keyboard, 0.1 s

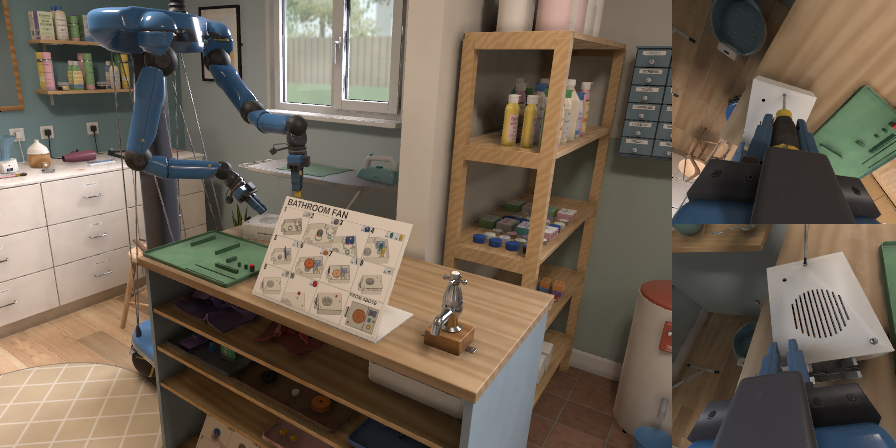R -284 565 1963, 72 65 -23, -31 0 -95, 14. L -134 439 1848, 1 100 0, -21 0 -98, 33. Base. Camera 639, 1 30 95, 100 -2 0

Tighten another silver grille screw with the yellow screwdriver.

L> e11 x33
